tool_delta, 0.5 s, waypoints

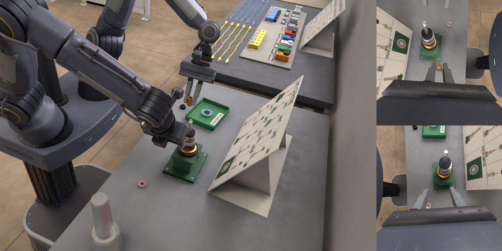R -1 578 622, 19 87 46, 92 0 -38, 54. L 53 563 810, -19 86 -46, -92 0 38, 17. Base. Camera 747, 5 64 77, 100 -8 0

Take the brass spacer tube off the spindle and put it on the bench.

R555521520500500500500 L410515583500500500484 B500500500
